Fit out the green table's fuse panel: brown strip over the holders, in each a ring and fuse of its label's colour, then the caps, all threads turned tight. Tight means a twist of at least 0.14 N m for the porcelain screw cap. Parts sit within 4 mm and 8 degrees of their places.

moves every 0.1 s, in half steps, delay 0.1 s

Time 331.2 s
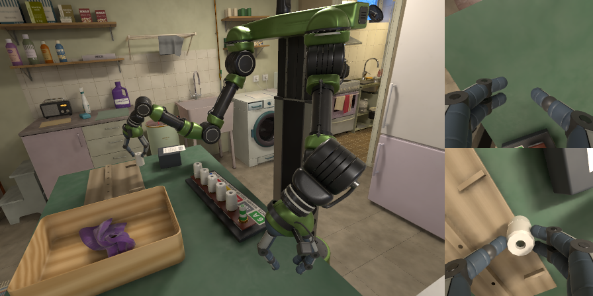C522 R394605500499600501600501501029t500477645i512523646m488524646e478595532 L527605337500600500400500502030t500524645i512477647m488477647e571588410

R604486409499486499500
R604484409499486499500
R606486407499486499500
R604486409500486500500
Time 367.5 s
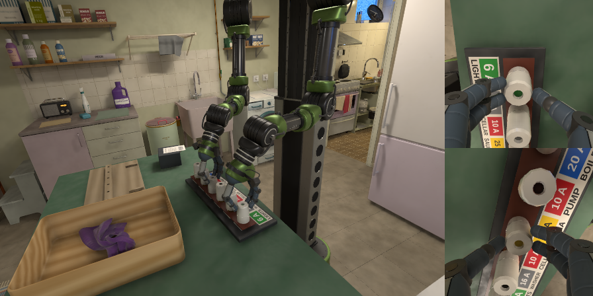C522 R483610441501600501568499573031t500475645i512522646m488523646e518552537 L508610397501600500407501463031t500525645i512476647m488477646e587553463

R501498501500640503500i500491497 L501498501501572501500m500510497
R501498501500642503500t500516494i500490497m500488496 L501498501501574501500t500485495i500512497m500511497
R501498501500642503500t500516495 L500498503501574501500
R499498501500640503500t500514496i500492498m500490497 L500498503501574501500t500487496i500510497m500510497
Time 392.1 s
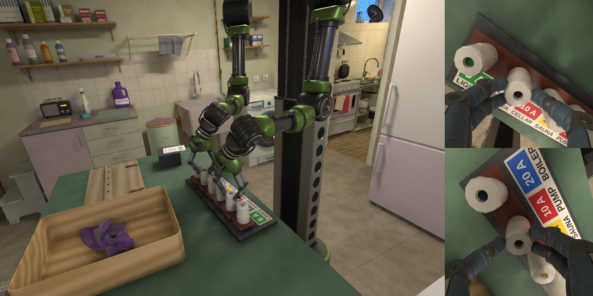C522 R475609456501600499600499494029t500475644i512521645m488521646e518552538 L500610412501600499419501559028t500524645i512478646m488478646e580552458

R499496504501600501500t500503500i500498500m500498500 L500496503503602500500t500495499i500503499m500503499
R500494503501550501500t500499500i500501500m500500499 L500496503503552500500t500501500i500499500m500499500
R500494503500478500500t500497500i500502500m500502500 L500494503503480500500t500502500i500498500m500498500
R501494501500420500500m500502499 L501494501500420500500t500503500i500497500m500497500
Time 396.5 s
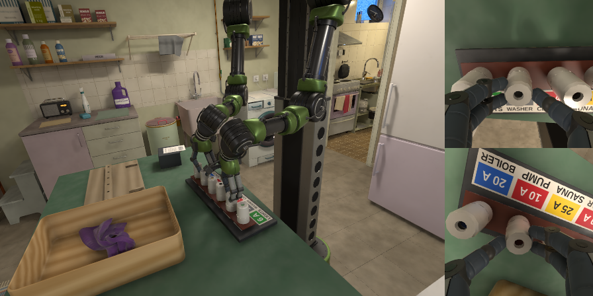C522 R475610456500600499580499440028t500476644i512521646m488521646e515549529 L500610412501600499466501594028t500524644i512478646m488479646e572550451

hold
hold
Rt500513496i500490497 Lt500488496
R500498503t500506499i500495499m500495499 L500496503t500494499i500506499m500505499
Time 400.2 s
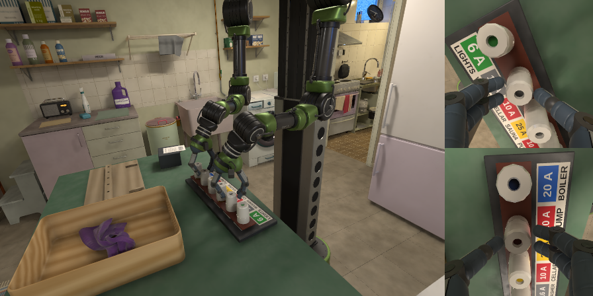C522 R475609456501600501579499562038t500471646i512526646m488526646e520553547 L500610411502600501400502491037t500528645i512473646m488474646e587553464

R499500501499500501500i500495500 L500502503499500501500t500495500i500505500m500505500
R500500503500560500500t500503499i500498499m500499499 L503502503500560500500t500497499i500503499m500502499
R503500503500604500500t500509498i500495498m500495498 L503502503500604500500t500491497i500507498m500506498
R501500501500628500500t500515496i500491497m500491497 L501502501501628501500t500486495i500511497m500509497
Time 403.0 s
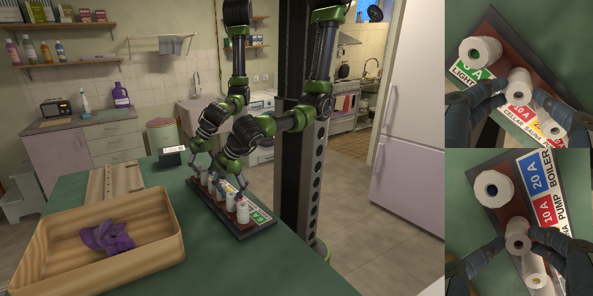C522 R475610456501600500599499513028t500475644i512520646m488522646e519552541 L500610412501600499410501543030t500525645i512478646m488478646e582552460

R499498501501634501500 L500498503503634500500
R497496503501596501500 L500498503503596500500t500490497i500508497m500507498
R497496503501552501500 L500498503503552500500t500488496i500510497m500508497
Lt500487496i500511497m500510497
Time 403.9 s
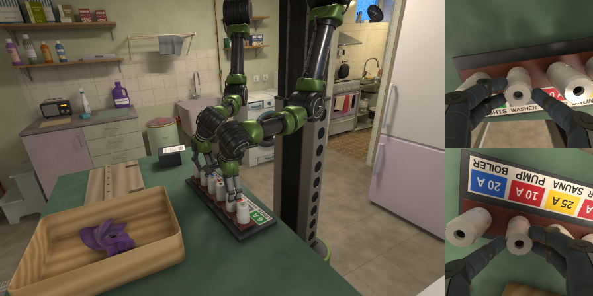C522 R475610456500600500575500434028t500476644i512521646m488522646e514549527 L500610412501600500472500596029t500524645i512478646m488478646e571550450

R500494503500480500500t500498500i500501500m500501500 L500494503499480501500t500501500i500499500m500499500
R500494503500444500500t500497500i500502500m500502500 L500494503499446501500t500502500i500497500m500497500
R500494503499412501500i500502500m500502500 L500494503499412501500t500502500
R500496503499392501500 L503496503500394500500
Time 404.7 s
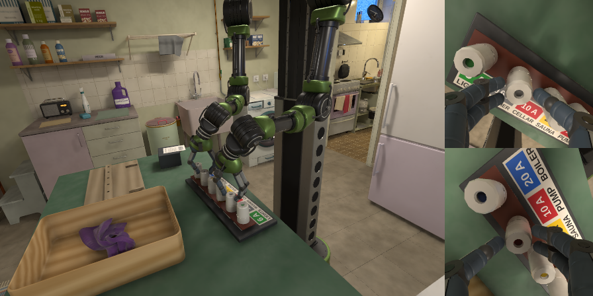C522 R475609456501600500599499511035t500473645i512524647m488526646e518552539 L500610412501600500411501545036t500527645i512474646m488474646e581552458

R499500501499388501500 L499500501499388501500
R499502501497386500500 L499500501499388501500
R500502500497406500500i500494500m500495500 L499500501499406501500t500496500i500505500m500504500
R500500500497442500500i500494500 L499500501499442501500
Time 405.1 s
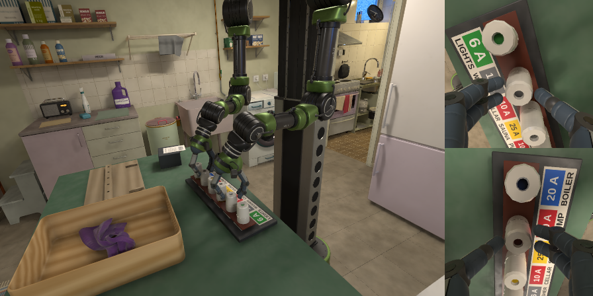C522 R475610456501600501572499569037t500472646i512527647m488527646e520553547 L500610411501600500402501481039t500529645i512473646m488473646e587553464

R500502503499498501500 L500502503499494501500
R500502503500556500500t500503499i500499499m500499500 L503502503500550500500t500496500i500503500m500504500
R503502503500600500500t500509498i500495498m500496499 L503502503500592500500t500499500i500502500m500501500
R503500500500626500500t500515496i500491497m500491498 L503500503500616500500t500492498i500506498m500504499
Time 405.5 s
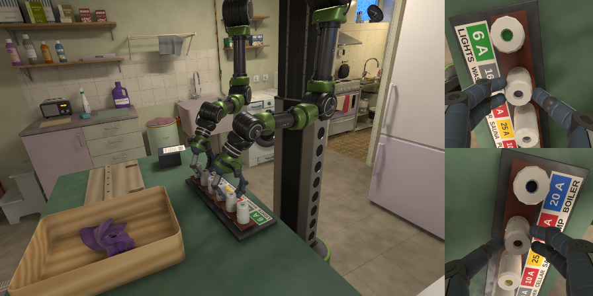C522 R475610456501600500574499568032t500473645i512521646m488523646e521553548 L500610412501600500402501481031t500525645i512477647m488477646e588553465

R501498501501636501500t500517495i500489497m500489497 L501500501501626501500t500486495i500510497m500508498
R501498501501642501500 L501500501501630501500t500484494i500511496m500510497
R500498503501642501500t500517495i500489497m500490497 L501500501503632500500t500484495i500512497m500510497
R500498503501642501500t500516495 L501500501503632500500
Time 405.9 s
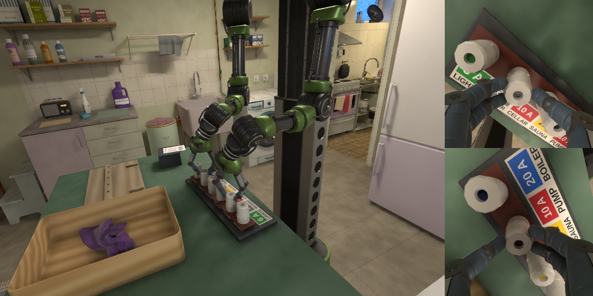C522 R475610456501600499600499496028t500476645i512520646m488521646e518552540 L500610412501600499414501551028t500523644i512478646m488478646e582552460

R500496503501624501500t500510497i500493498m500493498 L500498503503616500500t500491497i500507498m500506498
R500496503501582501500t500501500i500499500m500499500 L500496503503578500500t500499500i500501500m500501500
R500494503501524501500t500498500i500501500m500501500 L500496503500522500500t500501500i500499500m500499500
R500494503500454500500t500497500i500502500m500502500 L501494501500458500500t500503500i500498500m500498500
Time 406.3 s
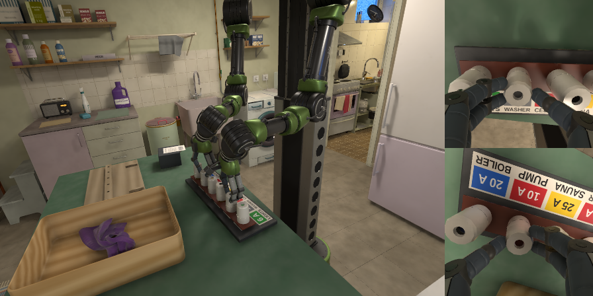C522 R475610456500600499577500437029t500475645i512521646m488522647e515549528 L500610412500600500458500591030t500524645i512477646m488477646e574550452

R500494503500400500500t500496500i500503500m500503500 L501494501499408499500i500498500m500498500
R500496503500370500500 L501496501500380500500
R502496504499360501500 L500496503499370501500m500499500
R500498503499358501500t500501500i500503500m500502500 L500498503499370501500
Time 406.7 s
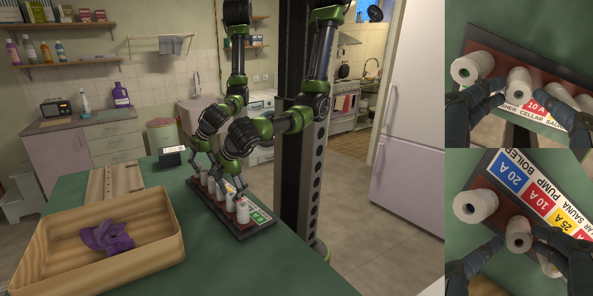C522 R475610456501600500599499485036t500471645i512524647m488525647e517551535 L500610412501600500419501559034t500527645i512475646m488476646e579552456

R500498500499360501500t500501500m500502500 L500498503499372501500
R500500500497364503500t500501500m500502500 L499500501499374501500i500498500m500498500
R499500499496378502500t500499500i500495500m500495500 L497500500497386503500t500502501i500504500m500504501
R497502500496416502500t500499500i500495500m500495500 L497502500497422503500m500504501
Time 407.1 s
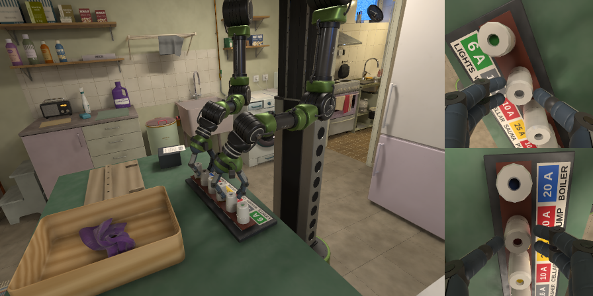C522 R475610456501600501579499562038t500472645i512527647m488527647e520553546 L500610412502600501401502489035t500527645i512474646m488475646e586553463

R499502501497466503500i500495500m500495500 L499502501499466501500
R500502503499532501500t500504499i500499499m500499499 L500500503499512501500t500498500i500501500m500500499
R503500503500584500500t500510498i500496498m500495498 L502500504500544500500t500492498i500504499m500504498
R501500501500618500500t500516496i500491497m500491497 L501500501500562500500t500486496i500509497m500509497
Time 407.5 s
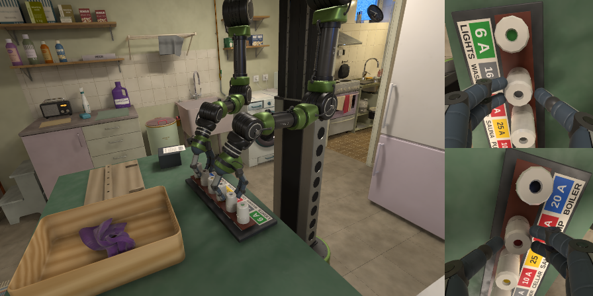C522 R475610456500600500569500572032t500472645i512522646m488522646e521553549 L500610412501600500404501471034t500528645i512477647m488477647e588553465

R501500501500634500500t500517495i500490497m500490497 L501500501501570501500t500485495i500511496m500511497
R500500503501640501500 L501500501501574501500i500511496
R500498503501642501500i500490497m500489497 L501498501501576501500t500486496i500513496m500511497
R500498503501642501500 L501498501500576500500
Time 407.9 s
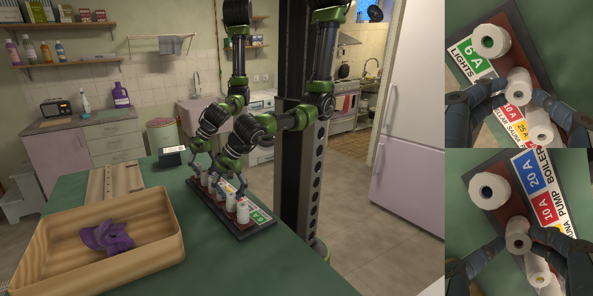C522 R475610456501600499600499504028t500475644i512520645m488521646e519552541 L500610412501600500401501510028t500524644i512478646m488479646e586553463

R500498503501638501500t500512497i500492498m500491498 L499498501500572500500t500489497i500510498m500509498
R499496504501600501500t500504499i500497499m500497499 L499498501500552500500t500496499i500504499m500503499
R499496504503550500500t500499500i500501500m500501500 L499496501t500501500i500499500m500499500
R500494503500478500500t500498500i500502500m500502500 L500494503501488501500t500502500i500498500m500498500
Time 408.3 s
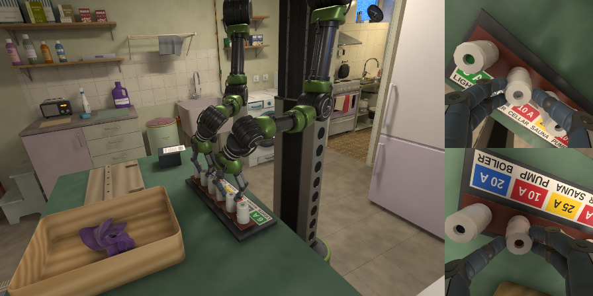C522 R475610456500600499578500438029t500475645i512521646m488522646e515549529 L500610412501600499411501546029t500524644i512477646m488478646e582552459

R501494501500420500500t500497500i500502500m500502500 L501494501500458500500t500502500i500498500m500498500
R503494503500380500500 L501494501500436500500
R502496504500364500500 L502496504500428500500
R500498503499358501500 L502498504500426500500
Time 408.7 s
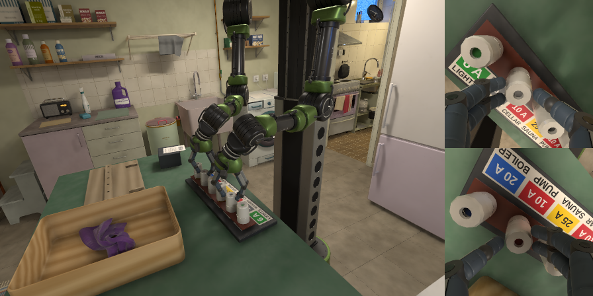C522 R475610456501600500597499477034t500472645i512524646m488524646e516551533 L500610411501600500403501525034t500527644i512475646m488476646e584553461

R499498501499358501500 L500500503499426501500i500499500m500498500
R499500501497362503500 L500500500499428501500t500501500i500498500m500497500
R499500499496368502500t500499501i500500501m500499501 L499502501499430501500t500502501i500501500m500501500
R499500499496400502500t500500501m500499500 L500502500499446501500i500505500m500504500
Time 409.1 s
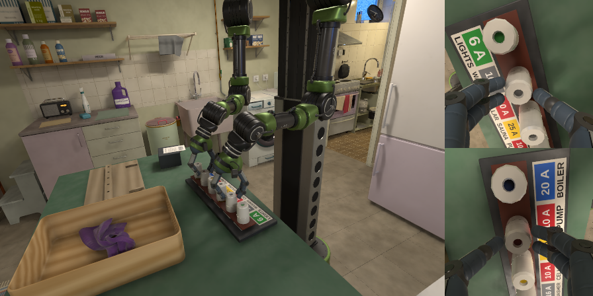C522 R475610456501600501583499556035t500472645i512524646m488524646e520553545 L500610412500600500402501482036t500527644i512474646m488474646e587553464

R499500499t500505499i500497499m500496499 Li500505500
R500502503499506501500t500512497i500491498m500491498 L501500501500504500500i500499500m500499500
R502502504500564500500t500517494i500487496m500487496 L501500501500536500500t500494499i500502499m500502499
R502500504500606500500t500514496i500489497 L501500501500558500500t500488497i500507498m500506498
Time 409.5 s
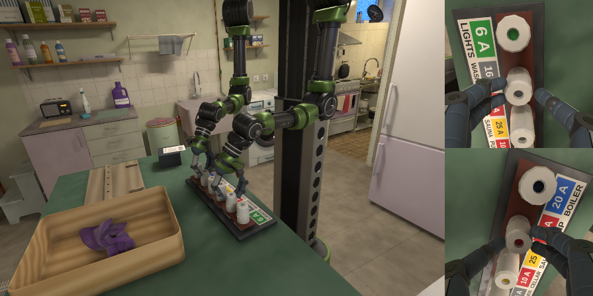C522 R475610456500600500565500576029t500475644i512521646m488521646e521553549 L500610412500600500405500468035t500529645i512476647m488477646e589553465

R503500503500630500500t500515496m500489497 L501500501500568500500t500483495i500512497m500512497
R503500503501640501500 L501498501500572500500
R501500501501642501500 L501498501500574500500t500486496i500512497m500512497
R500500503501642501500 L501498501500574500500
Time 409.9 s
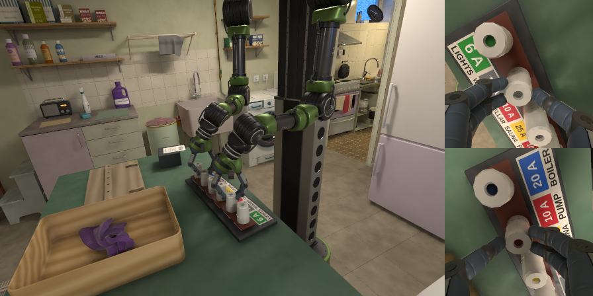C522 R475610456501600499599499512028t500475644i512520646m488521646e519552542 L500611412501600500400501506028t500524644i512478646m488479646e587553463

R500500503501642501500 L500498503501574501500
R499500504501618501500 L500498503501562501500
R499498504503574500500 L500498503501540501500
hold
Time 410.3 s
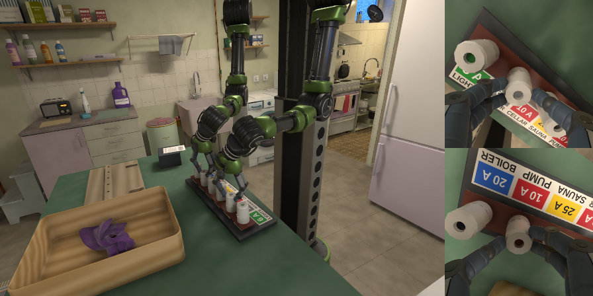C522 R475610456500600499580500441028t500476644i512521646m488521646e515550529 L500611412500600500411500545028t500524645i512478646m488479646e583552460

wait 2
Rt500513496i500489497m500487496
Rt500510497i500491498m500490497 Lt500489497i500509498m500508498
Rt500503499i500497499m500496499 Lt500496499i500503499m500503499
R500498503500494500500t500499500i500501500m500501500 L500496503500496500500t500501500i500499500m500499500
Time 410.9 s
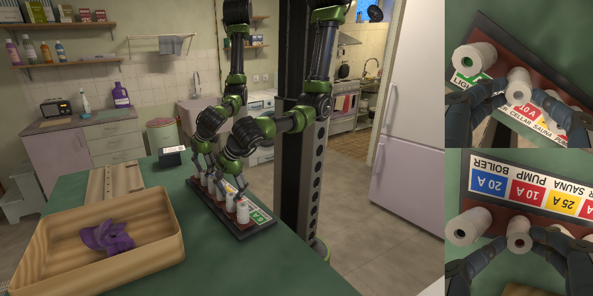C522 R475610456500600500576500435028t500477644i512521646m488522646e514549527 L500610412500600500413500549028t500524645i512478646m488479646e582552459

R500496503499464501500t500498500i500502500m500502500 L500496503500480500500t500502500i500498500m500498500
R501496501497428500500t500497500i500503500m500503500 L500494503500462500500t500503500i500497500m500497500
R501496501499402501500 L501494501499448499500
R501496501500390500500 L500496503497442500500t500501500
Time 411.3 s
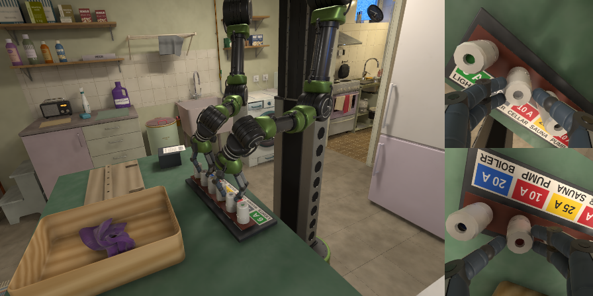C522 R475610456500600500586500448033t500474645i512524646m488524647e515550530 L500610412500600500408500540033t500526645i512476646m488476646e583552460

R501496501499388501500i500502500m500502500 L501498501499440501500i500498500m500498500
R500498503499388501500i500502500m500502500 L500498503499440501500i500498500m500498500
R500498503499388501500t500499501 L501500501500442500500t500501500
R500500503499388501500 L501500501500442500500
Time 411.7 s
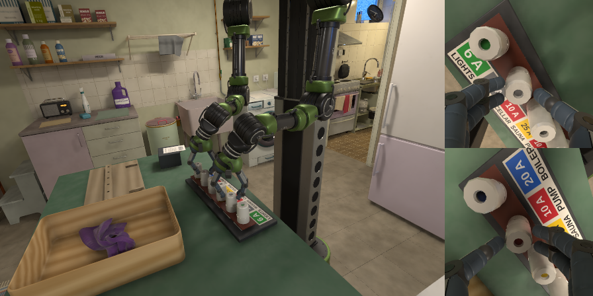C522 R475610456501600500599499510036t500473645i512526646m488527647e518552540 L500610412500600500400500507036t500528645i512474646m488474646e586553463

R500500500499386501500i500501500 L499500501499442501500m500499500
R500500500497392500500t500503500i500497500m500496500 L499500501499444501500t500497500i500504500m500503500
R497500500496424502500t500505500i500496500m500495500 L499502501499460501500i500505500m500504500
R499502501499466501500m500495500 L501502501500482500500t500496500
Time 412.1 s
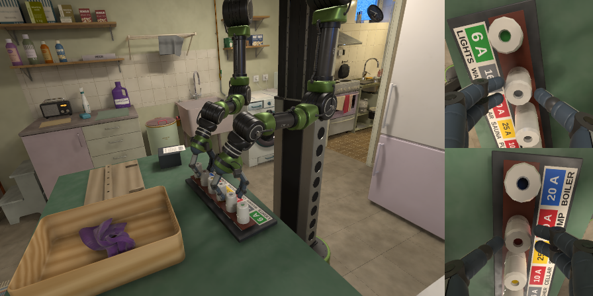C522 R475610456501600501572499569038t500472645i512527646m488527647e520553548 L500610412500600500404500473037t500528645i512473647m488473646e588553465

R500502503500528500500t500499500i500496500m500496500 L501502501500512500500t500496500i500500501m500504500
R504502504501580499500t500503499i500498500m500498499 L503500503500538500500t500499501i500499500
R503502503500614500500t500509497i500495499m500494498 L503500503500554500500t500496499i500505498m500503499
R501500501500628503500t500516495i500492497m500490497 L501500501500562500500t500491497i500509497m500506498
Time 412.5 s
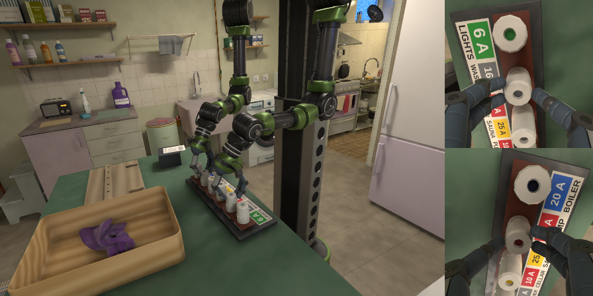C522 R475610456501600500574499568032t500473646i512522646m488523647e520553548 L500610412500600500404500473031t500525645i512475647m488477646e588553465

R500500503500630503500t500513496i500494498m500493498 L501500501500562500500t500494498i500506499m500503499
R500498503501632501500t500513496i500494498m500492498 L501498501500562500500t500493498i500506499m500504499
R500498503501632501500t500515495i500492498m500491497 L501498501500562500500t500492498i500507499m500505499
R500496500500626500500i500494498m500488496 L500498503500560500500t500490497i500508498m500506499
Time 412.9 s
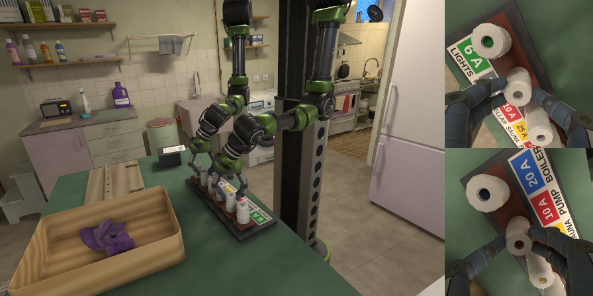C522 R475611457501600500600499500028t500476645i512520645m488523646e518552539 L500611412501600500400501508029t500524645i512477646m488478646e586553463

R498496496501590501500i500496499m500485496 L500498500501544501500t500488496i500510497m500507498
R497496494501550501500t500512496m500484495 Lt500487495i500512496m500508497
Lt500486495m500509497
hold
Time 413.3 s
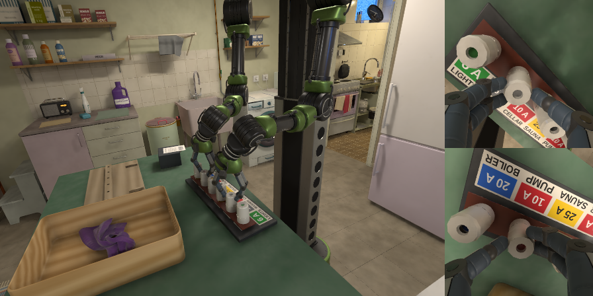C522 R475611457500600500585500447025t500479644i512517645m488525646e515550530 L500611412500600500406500535028t500523645i512477646m488479646e583553460

hold
R496496493497516500500 L500498500500528500500
R497496492497528500500 L500498500500554500500
R497496492497526500500m500482495 L500498500500552500500
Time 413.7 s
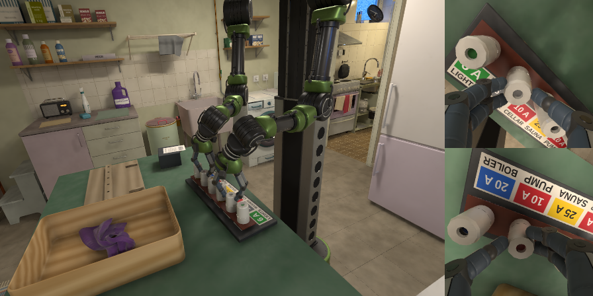C522 R475611457500600501583500444025t500479644i512517645m488525646e515550529 L500611412500600500407500538028t500523644i512477646m488479646e583553460

L500498500500532500500
R494496492
R494496492499504501500
hold
